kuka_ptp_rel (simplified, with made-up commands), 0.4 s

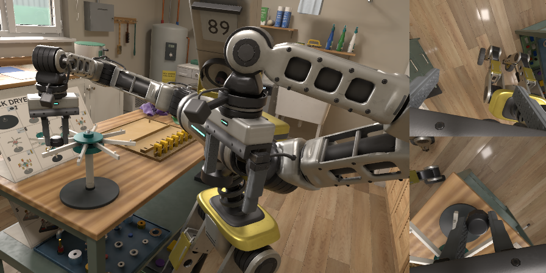R joints 104 45 -84 102 -76 104 -35, 427 -193 287, 0 0 -100, 100 6 0, 31. L joints 26 124 21 131 -34 100 -135, 200 276 387, 0 0 -100, 0 -100 0, 110. Torso joints 412. Base. Camera 453 612 631, -47 -80 -37, -88 47 11

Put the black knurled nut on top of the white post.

R: GRIP(21.4)
L: PTP_REL {A1 -0.08, A2 0.04, A3 0.04, A4 -0.02, A5 0.00, A6 -0.05, A7 -0.01}
SET_base({forward 0.0, left 0.0, turn_left -12.97})
